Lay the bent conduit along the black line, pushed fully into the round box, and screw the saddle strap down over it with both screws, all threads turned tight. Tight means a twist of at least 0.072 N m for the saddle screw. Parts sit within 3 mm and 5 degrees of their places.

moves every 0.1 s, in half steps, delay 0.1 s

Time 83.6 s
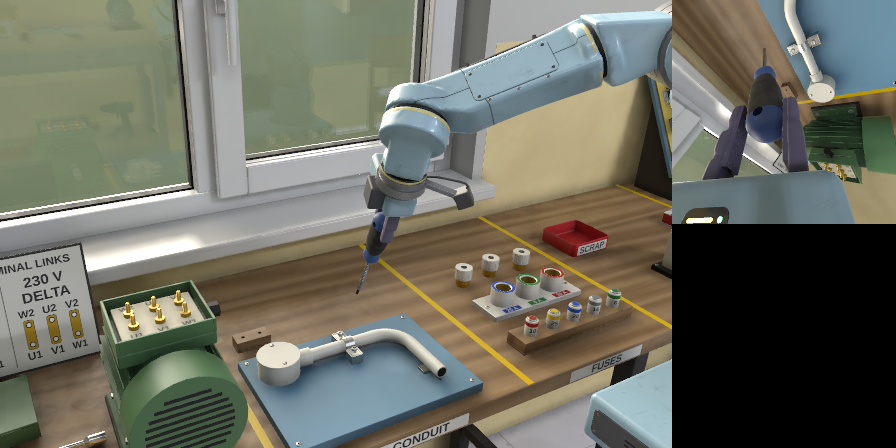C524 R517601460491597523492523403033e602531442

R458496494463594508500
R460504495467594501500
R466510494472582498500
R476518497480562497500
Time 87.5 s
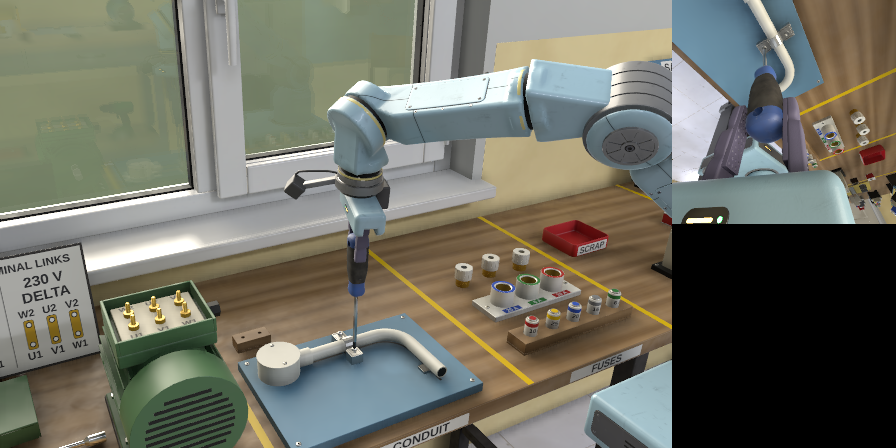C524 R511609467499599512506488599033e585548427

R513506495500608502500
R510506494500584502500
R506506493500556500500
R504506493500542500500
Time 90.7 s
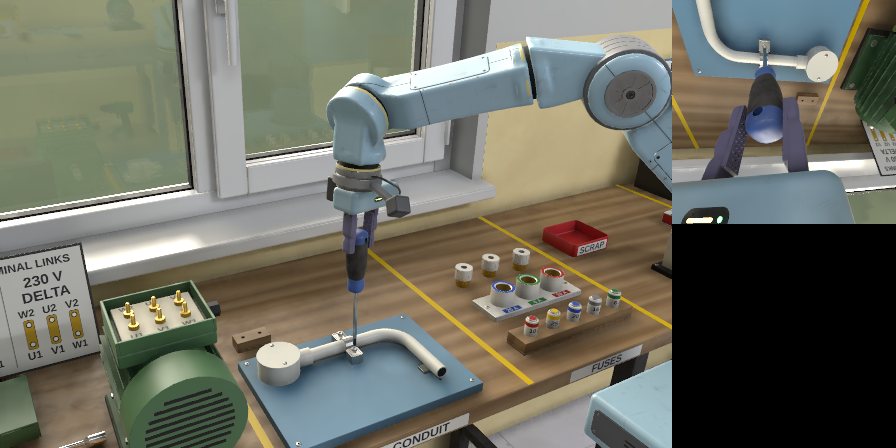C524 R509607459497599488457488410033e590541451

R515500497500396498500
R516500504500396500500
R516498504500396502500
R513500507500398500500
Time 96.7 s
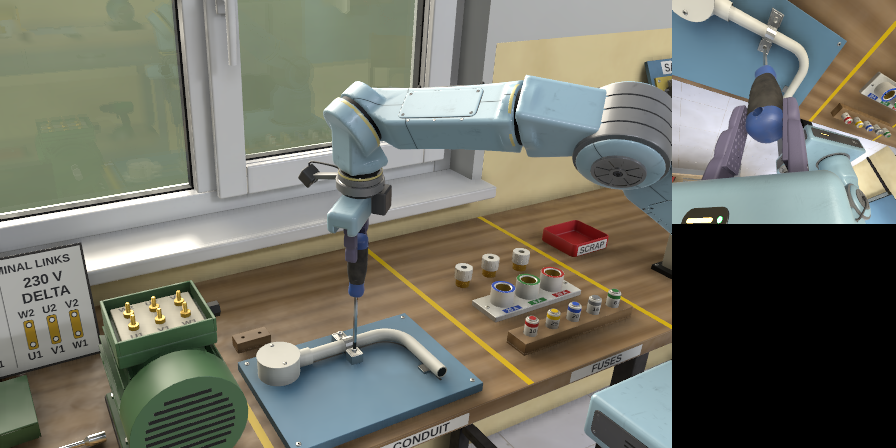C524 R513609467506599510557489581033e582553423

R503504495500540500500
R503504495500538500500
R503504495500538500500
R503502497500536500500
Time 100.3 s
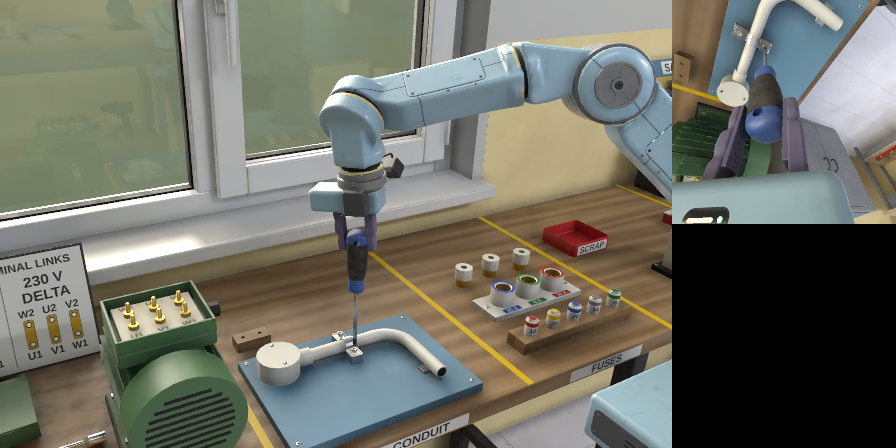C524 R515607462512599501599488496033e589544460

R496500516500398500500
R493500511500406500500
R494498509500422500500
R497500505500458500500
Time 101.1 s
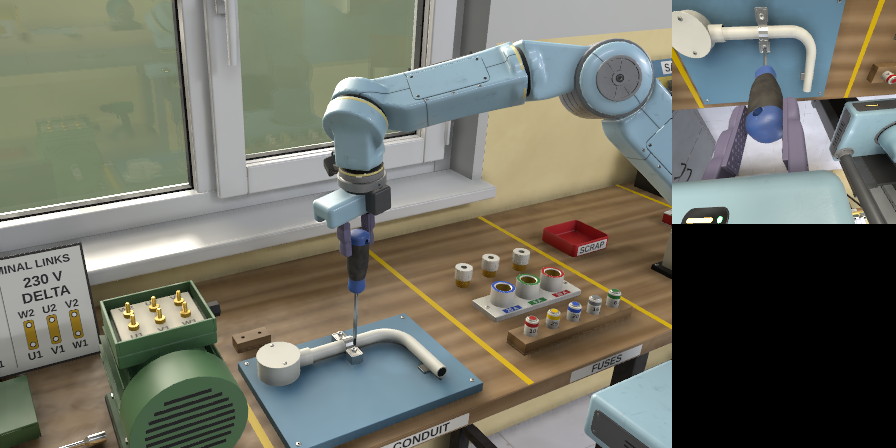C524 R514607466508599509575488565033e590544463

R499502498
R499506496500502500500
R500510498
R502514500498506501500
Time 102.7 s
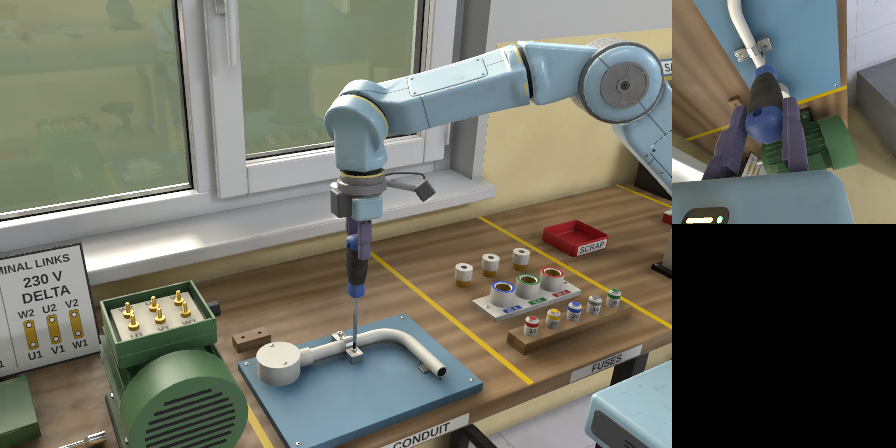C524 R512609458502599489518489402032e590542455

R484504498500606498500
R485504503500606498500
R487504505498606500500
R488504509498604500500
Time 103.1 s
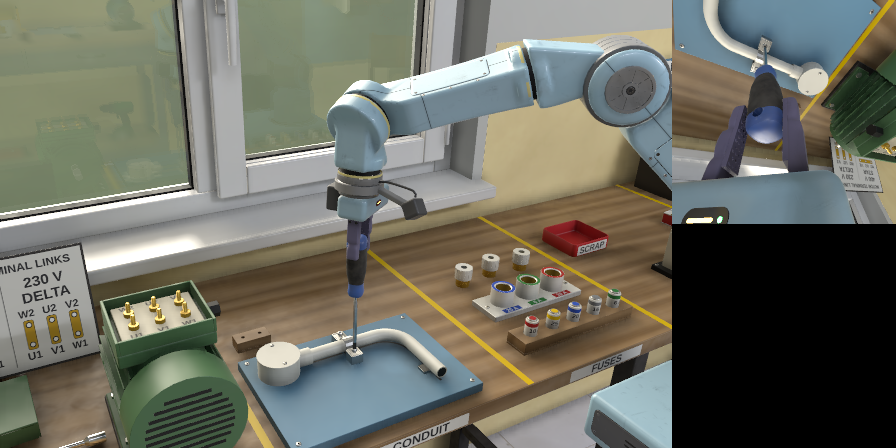C524 R508609459493599491436489424032e590541450

R488504509499604498500
R491504512499606498500
R493504513500608500500
R497504512500594500500
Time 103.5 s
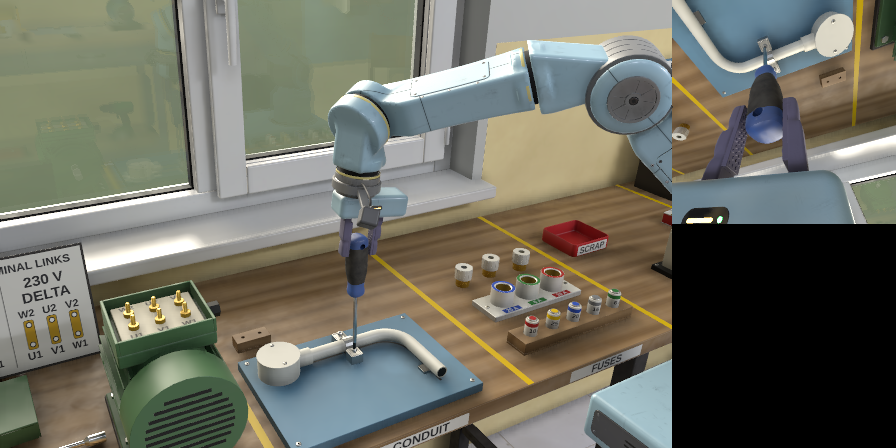C524 R507609462489599499401489492032e590541443

R498504508498564500500
R501504506498544500500
R501504504500536500500
R501504504500536500500
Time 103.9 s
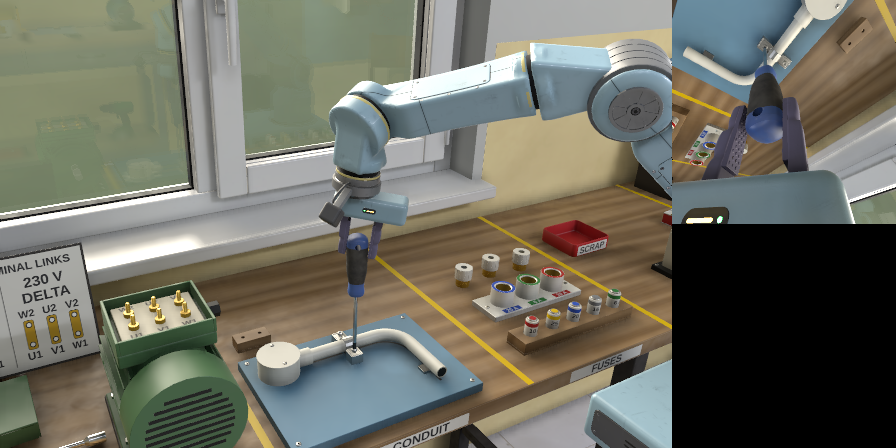C524 R507609463489599502403489522032e589542440

R501504506500536500500
R501504506498546500500
R504504509498576500500e489514469
R508504510500602500500
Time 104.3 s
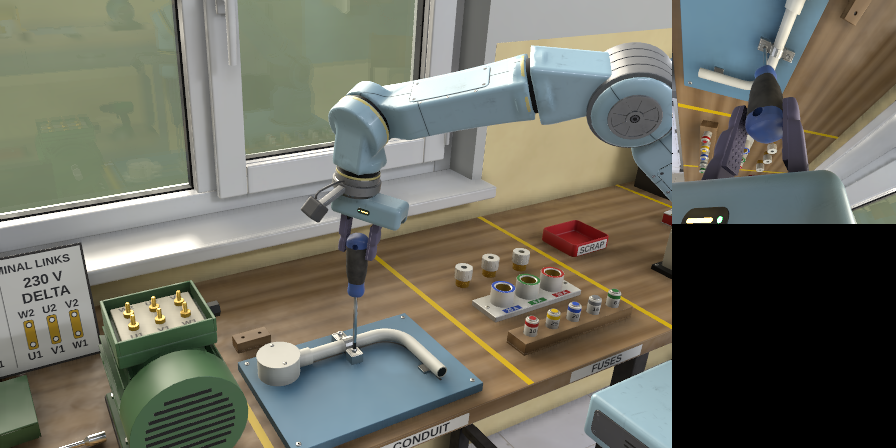C524 R507609465491599506426489566032e588544436

R510504509500612500500
R512504509500604500500
R509504504500576500500
R506504501500552500500
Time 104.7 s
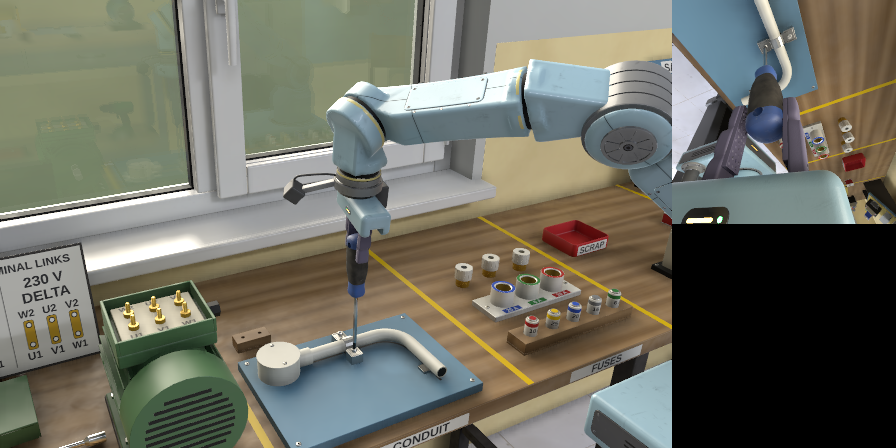C524 R510609467497599511482489598032e585547429

R506504499500540500500
R506504499500538500500
R504504499500538500500
R506504499500548500500
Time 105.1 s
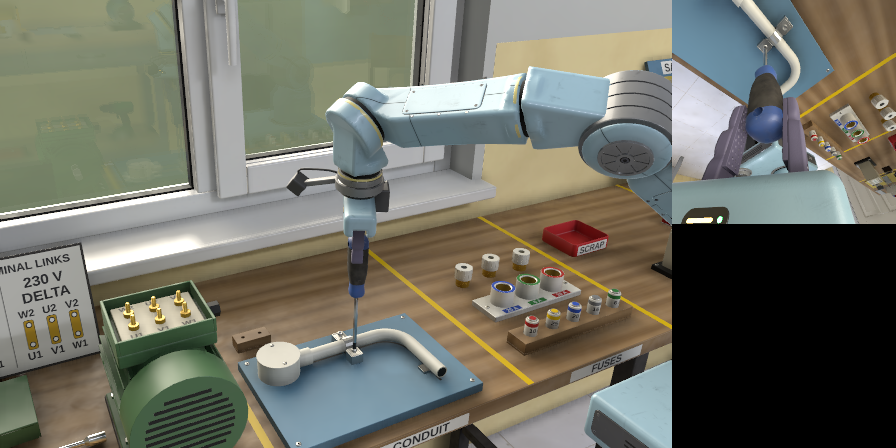C524 R511609467501599511512489599032e584549426

R511504496500576500500
R513504495500602500500
R512504491500612500500
R511502490500600502500
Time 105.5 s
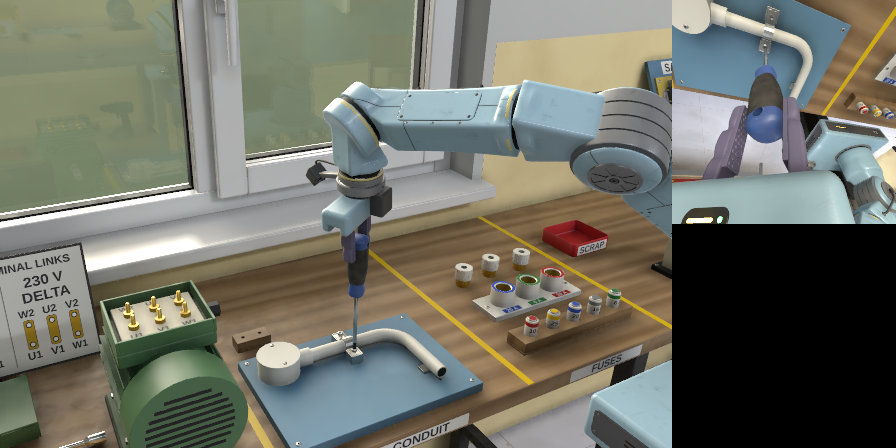C524 R513609466507599508568489572032e581554422

R506492493502558500500e490520481
R500486498502506500500e498506491
R493488504502446500500e509488506
R490496508500404500500e514474518
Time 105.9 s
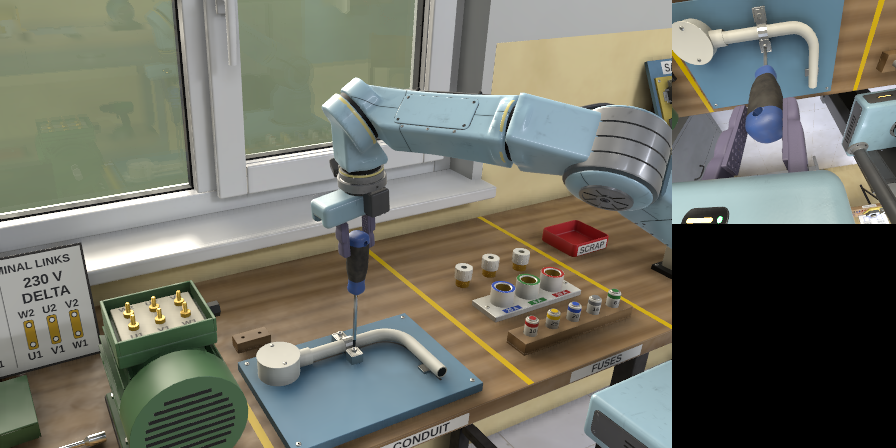C524 R513607466507599510566488574032e581555421

R486498509500390500500
R485498505500388500500
R483498502500386500500
R484498498500386500500
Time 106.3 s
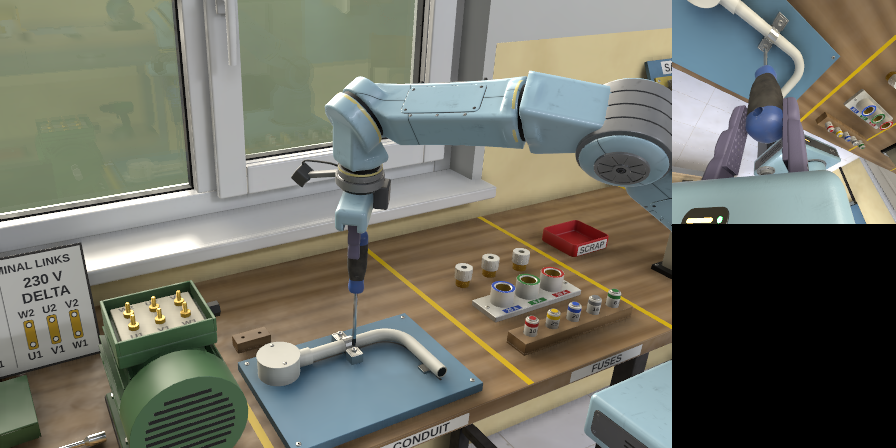C524 R510607467497599511488489599032e584549426

R485500494500388500500
R486500491500386500500
R489500487500388500500
R493498486500388500500
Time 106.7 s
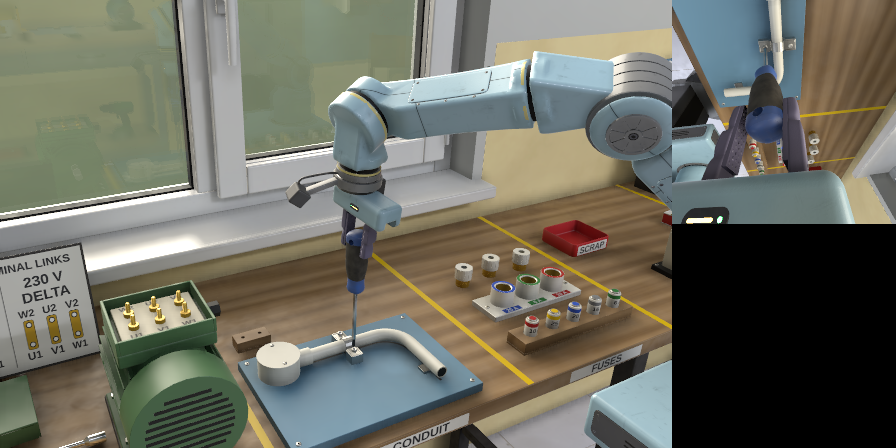C524 R507607464490599505417489555032e588544434

R495498485500390500500
R497500485500392500500
R499500485500394498500
R503500486502396499500
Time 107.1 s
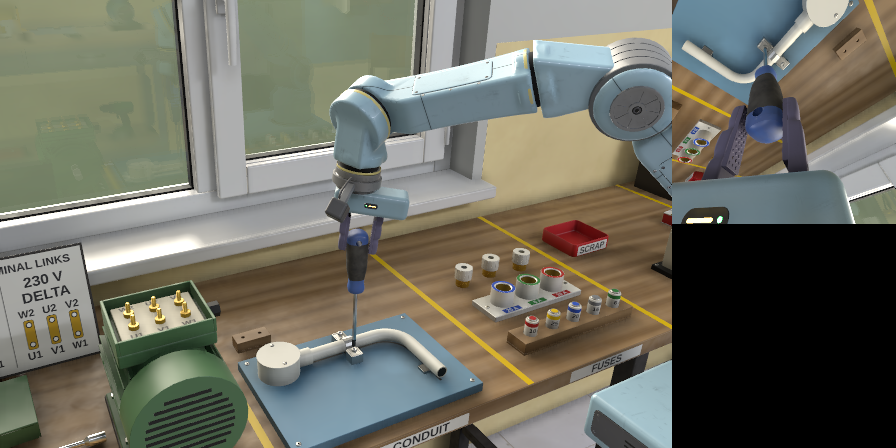C524 R506607462489599497401489488032e590541442

R507500487502396500500
R511500486500398500500
R512500491500396500500
R512500493500396500500
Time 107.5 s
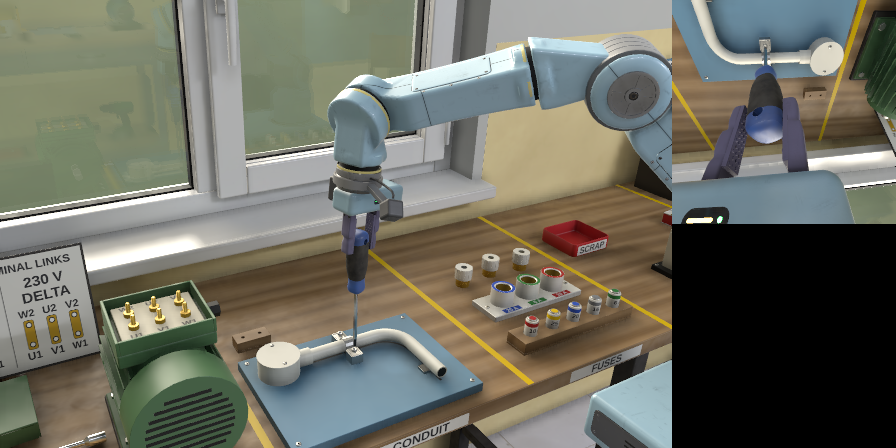C524 R509607459495599490447489416032e590541449

R513500495500396500500
R515500497500396500500e498504516
R516500502502398500500
R516500504502396500500
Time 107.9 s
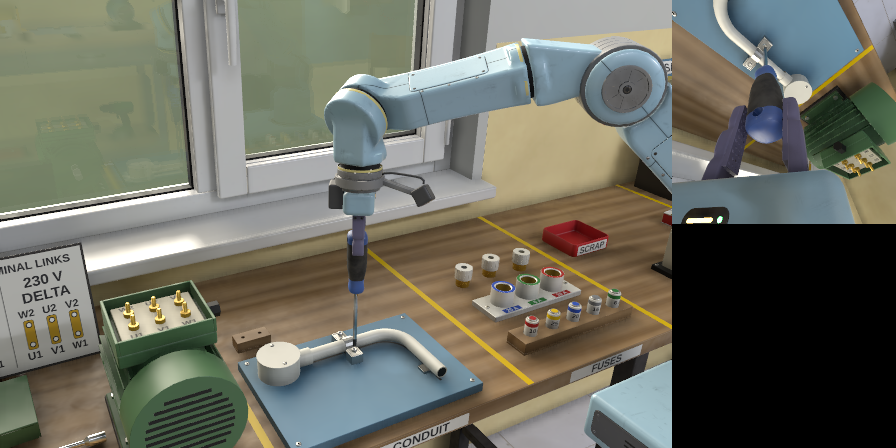C524 R512607458504599490521489403032e590542454

R515500508500396500500
R512500509500398500500
R510500511500398500500
R507498512502396500500
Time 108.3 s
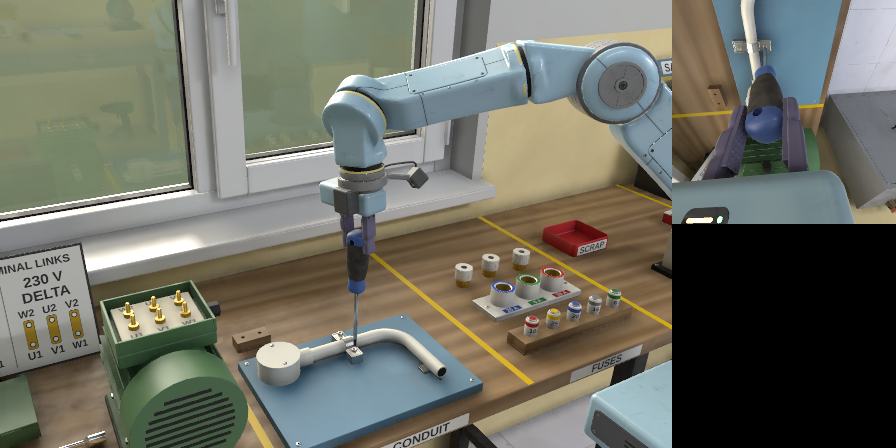C524 R514607460510599494578489438032e590543458

R505500513502396500500
R503500515500396500500
R498500516500394500500
R496500516500392500500
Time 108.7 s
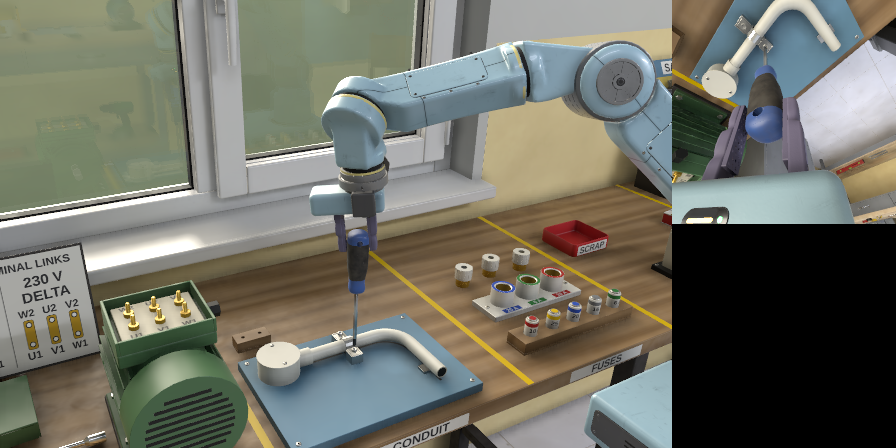C524 R515607463511599503599489512032e590544461

R493500513500392500500
R493500511500416500500
R497498503500460500500
hold
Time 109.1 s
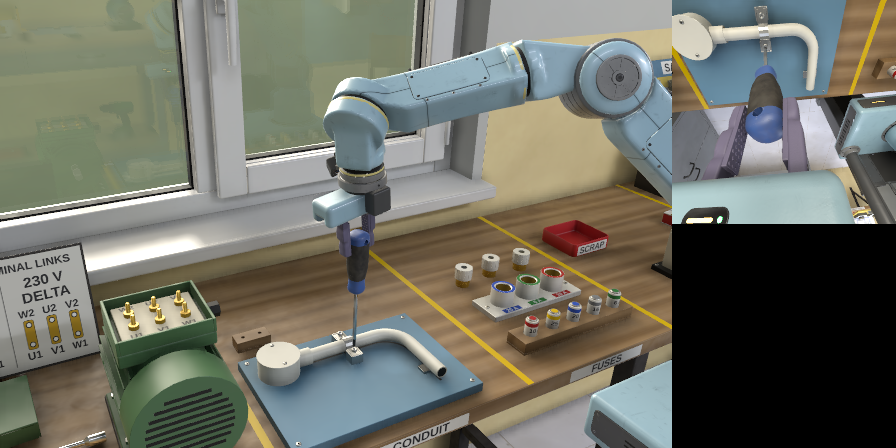C524 R514607465508599508575489565032e590544464

R500500500
hold
R500506500
R500514500500502500500
R500516498500526500500
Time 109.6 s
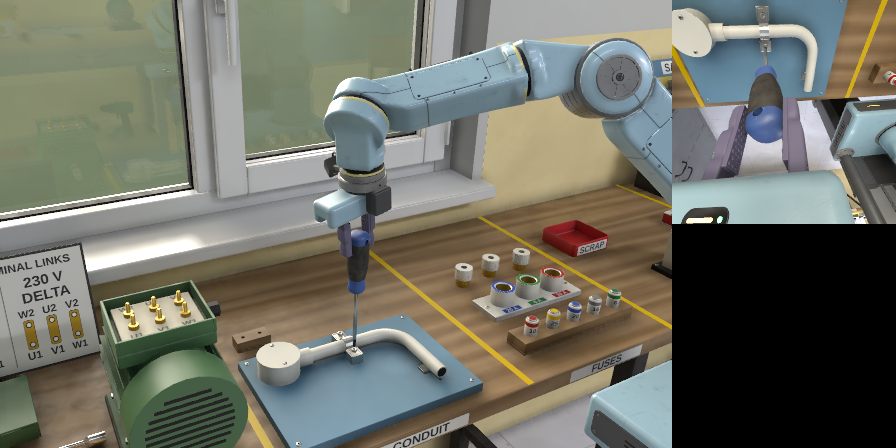C524 R514608465508599508575489565032e590544464

R504508493500570500500
R505506487500600500500
R504506484500610500500
R502506484500610500500
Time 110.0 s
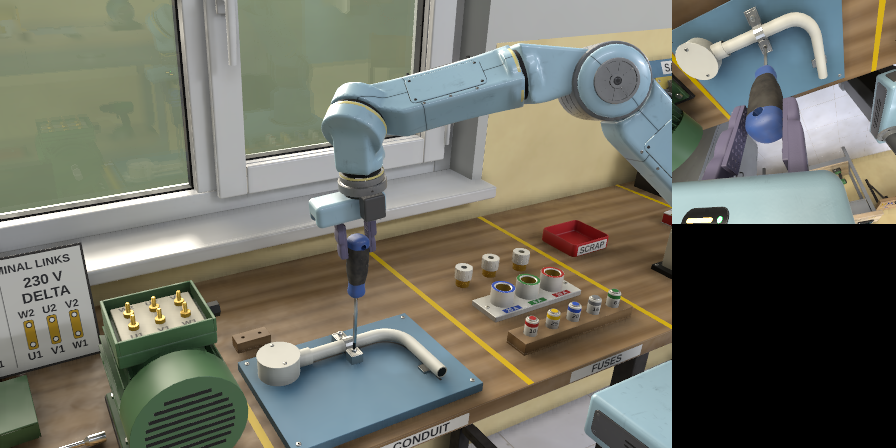C524 R515609463511599501599489506032e589544462

R497506485500606500500
R495506487500604500500
R493506486500606500500
R491506488500606500500
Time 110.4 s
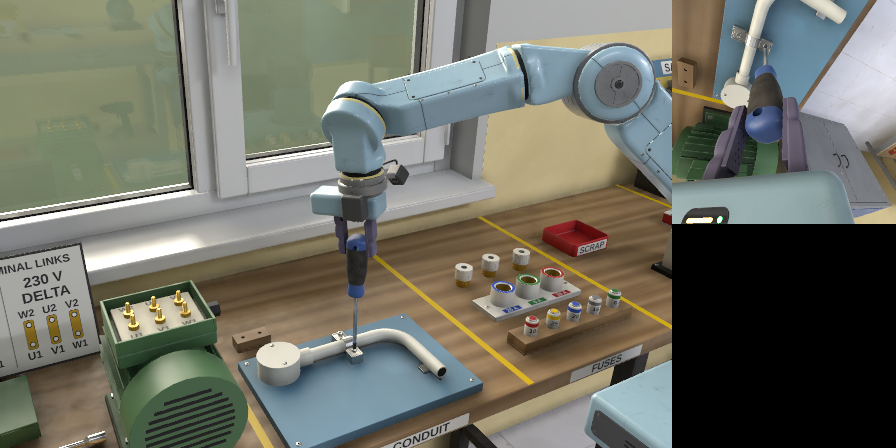C524 R514609460508599493574489434032e590543459

R488506491500604500500
R485506492500606498500
R485506494500606498500e499498471
R486506499500604498500e499496469
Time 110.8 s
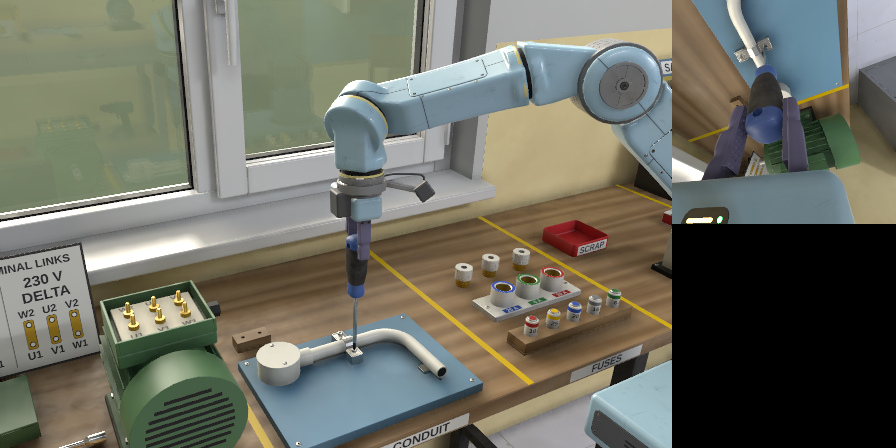C524 R511609458502599489515489402032e590542454

R485506501500604500500e499496471
R485506505498604500500e498500473
R486506507498604500500
R488506507498604500500
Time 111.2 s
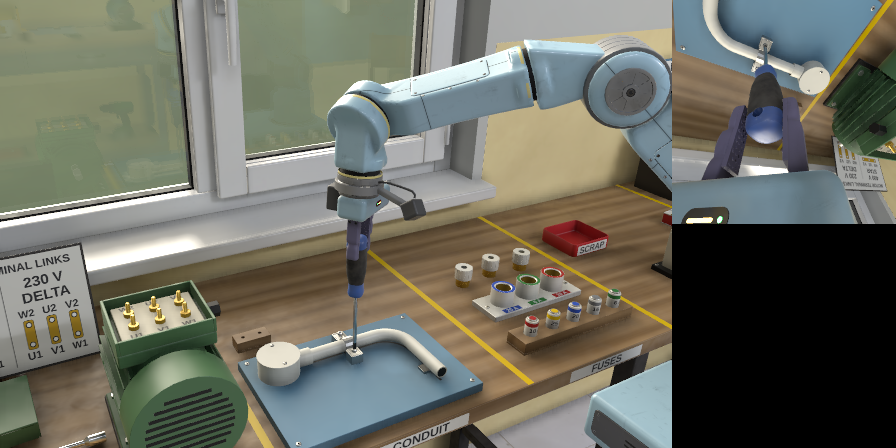C524 R508609459493599491435489425032e590541448

R489506510498606500500
R491506512498608500500
R493506513498608500500
R497506514498610500500
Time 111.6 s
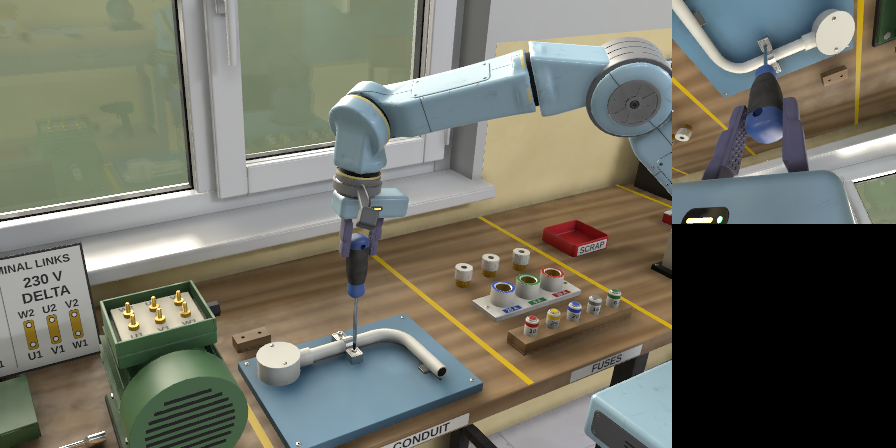C524 R507609462489599498402489484032e589542441

R499506514500606502500
R502504511500580502500
R501504506500554502500
R501504504500540502500
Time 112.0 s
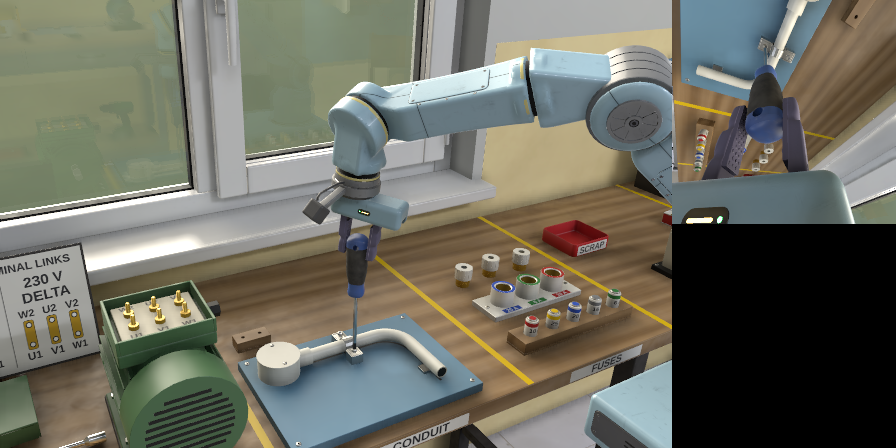C524 R507609465491599505415489552032e588544436

R501504504500538502500
R501504504500538500500
R503504505500542500500
R507506506500566502500
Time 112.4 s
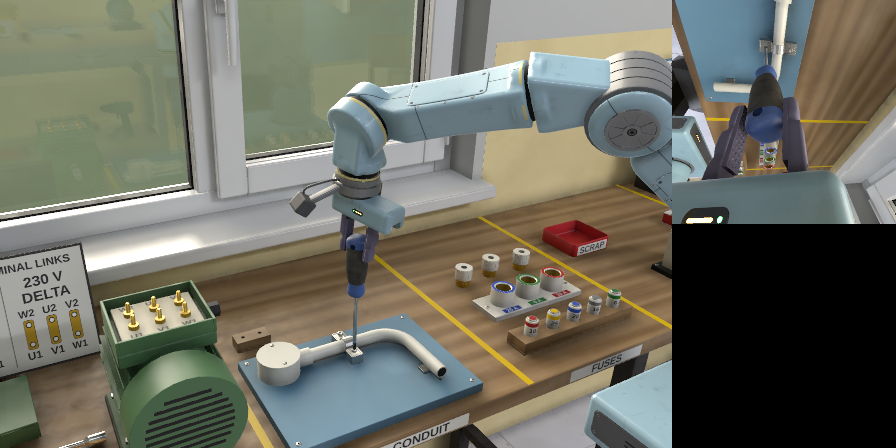C524 R507609465492599507431490571032e587545433

R510506509500596502500e486520462
R513506505500612500500
R514506501502612500500
R512506501502586500500
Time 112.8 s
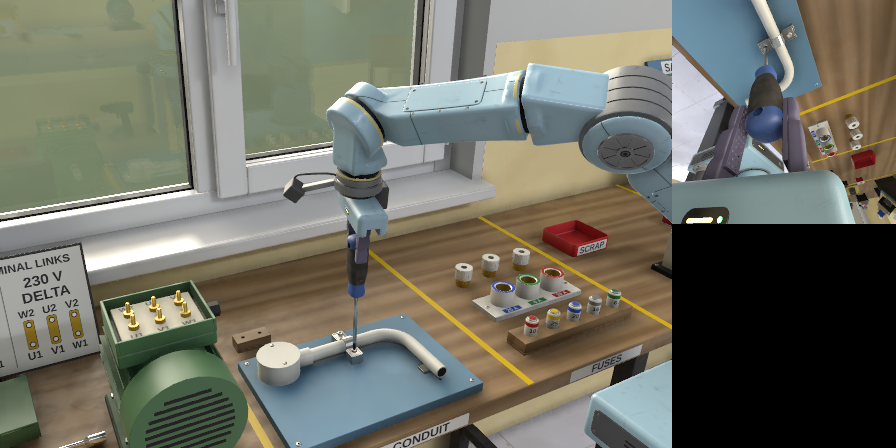C524 R511609467500599511504489599032e584550426

R506506499500556500500
R504506499500544500500
R505506497502540500500
R505506497502538500500
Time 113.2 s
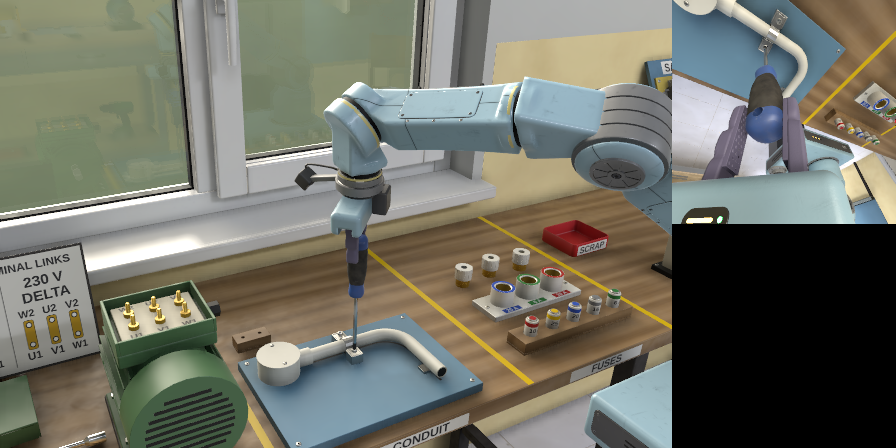C524 R512609467504599510539489591032e582552423

R505506497500542500500
R507506496500568500500
R510504492500592500500
R506496491502568500500
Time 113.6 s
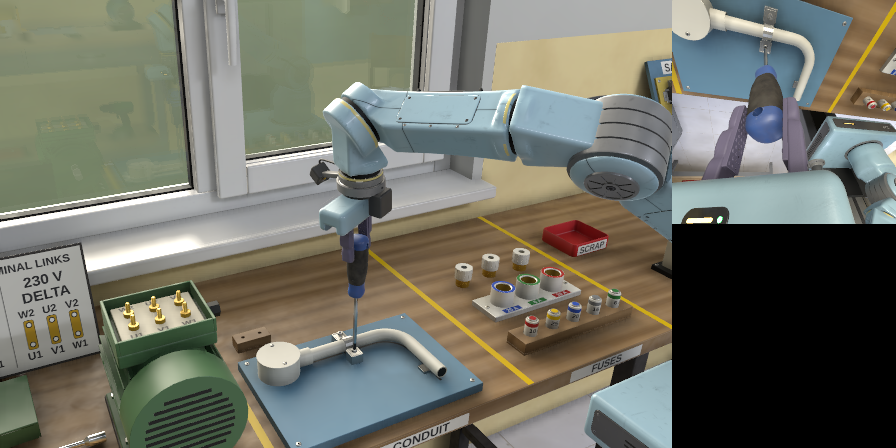C524 R514609466508599507577489562032e580556421

R501488496502522500500e494512488
R495488503502462500500
R490494508502414500500
R488498509500392500500
